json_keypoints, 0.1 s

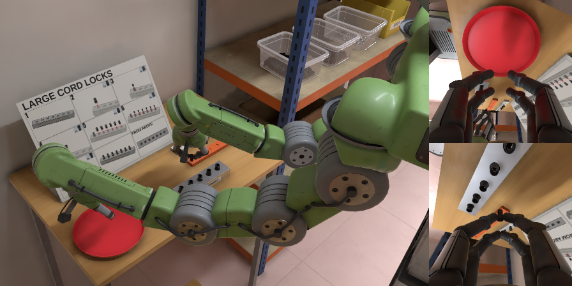R 566 -2 103, 21 -39 -90, 88 48 0, 7, tips 18 -12 146, 18 12 146, -18 5 146, -18 -6 145. L 607 303 104, 3 -45 -89, 100 7 0, 21, tips 18 19 146, 18 -19 146, -18 -18 146, -18 19 147. Base. Camera -24 780 943, 42 -64 -64, -81 -58 4
{"right": {"points": [541.2, 44.6, 211.0, 554.1, -9.0, 103.5, 578.2, 4.0, 103.4], "thumb": [18.4, -11.6, 146.1], "index": [18.4, 11.7, 146.2], "middle": [-18.4, 4.6, 145.5], "ring": [-18.4, -5.6, 145.4]}, "left": {"points": [603.1, 357.1, 211.3, 627.4, 304.1, 104.4, 586.1, 301.4, 104.3], "thumb": [18.3, 18.5, 146.1], "index": [18.4, -18.9, 146.2], "middle": [-18.4, -18.4, 146.4], "ring": [-18.4, 18.8, 146.6]}, "base": [0.0, 0.0, 0.000]}

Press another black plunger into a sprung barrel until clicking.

{"right": {"points": [521.3, 94.6, 211.3, 541.7, 45.2, 103.4, 558.3, 56.2, 103.4], "thumb": [18.4, 4.7, 138.6], "index": [18.4, -11.8, 133.6], "middle": [-18.4, -17.0, 132.8], "ring": [-18.4, 16.0, 132.8]}, "left": {"points": [603.0, 357.2, 211.3, 627.5, 304.2, 104.4, 586.0, 301.5, 104.4], "thumb": [18.3, 19.1, 146.0], "index": [18.4, -19.1, 146.3], "middle": [-18.4, -18.2, 146.7], "ring": [-18.4, 18.9, 146.6]}, "base": [-0.1, -0.1, 0.000]}
